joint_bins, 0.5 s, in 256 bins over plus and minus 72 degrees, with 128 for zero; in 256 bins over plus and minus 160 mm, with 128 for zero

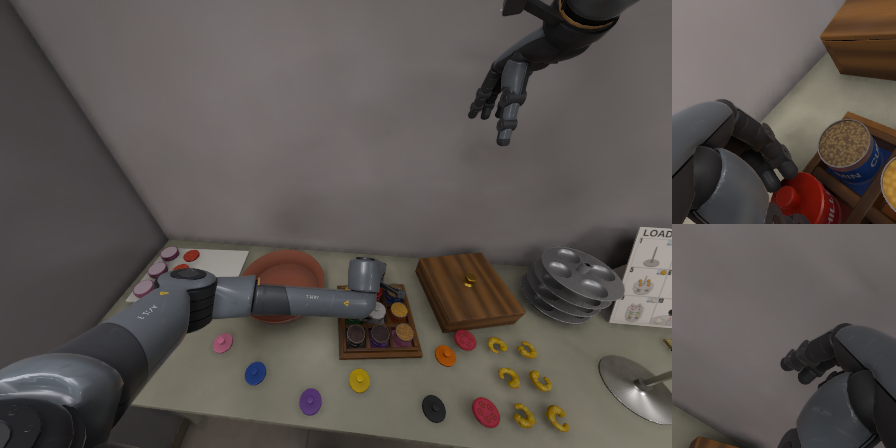R joints 85 70 -40 89 -103 96 -145, 577 -187 578, 0 0 -100, 100 0 0, 96, tips 17 -13 122, 29 106 123, 6 107 125, -18 107 121. L joints 51 28 -82 89 18 -59 80, 569 -48 78, 0 -2 -100, -98 21 -1, 29, tips 16 -24 123, 26 -70 125, 6 -69 124, -13 -40 66. Torso joints 813. Base. Camera 133 12 724, 73 10 -67, 14 -99 0

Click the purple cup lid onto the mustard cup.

128 128 128 128 128 128 128 255 128 128 128 128 128 128 128 128 128 128 128 128 130 134 129 139 130 122 130 77 128 128 128 128 128 128 128 128 128 128 128 128 128 128 128 128
